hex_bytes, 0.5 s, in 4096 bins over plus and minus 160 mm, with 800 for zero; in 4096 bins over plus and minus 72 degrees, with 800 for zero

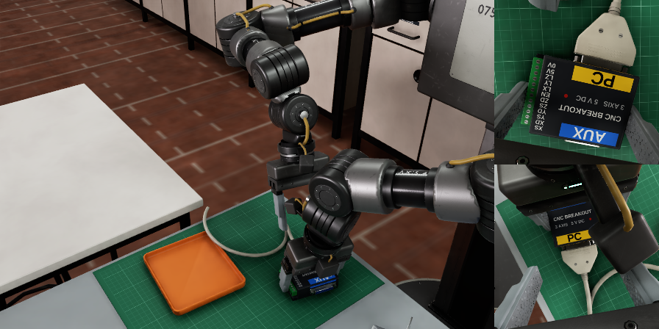R 102 645 747, 11 94 -32, -94 -1 -35, 76. L 112 734 679, -9 97 24, 94 0 35, 95. Base. Camera 752, -1 57 82, 100 1 0

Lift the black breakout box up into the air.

8008008008008008004F28347FA7448008008003ED800800800
